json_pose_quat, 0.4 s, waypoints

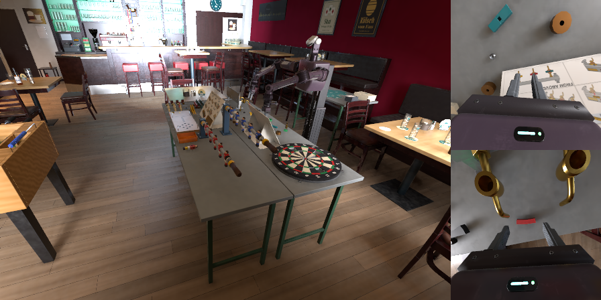R 486 -559 93, 20 1 -98, 3 -100 0, 71. L 568 234 123, 1 0 -100, 15 99 0, 24. Base. Camera 1313 2023 852, -17 -85 -50, -98 19 2
{"right": {"position": [0.486, -0.559, 0.093], "rotation": [0.003, -0.995, -0.014, -0.099], "gripper": 0.071}, "left": {"position": [0.568, 0.234, 0.123], "rotation": [0.003, 0.073, 0.997, 0.001], "gripper": 0.024}, "base": [0.000, 0.000, 0.000]}

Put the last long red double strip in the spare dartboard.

{"right": {"position": [0.487, -0.558, 0.026], "rotation": [-0.001, -0.995, -0.006, -0.101]}, "left": {"position": [0.569, 0.235, 0.122], "rotation": [0.002, 0.073, 0.997, 0.001]}}
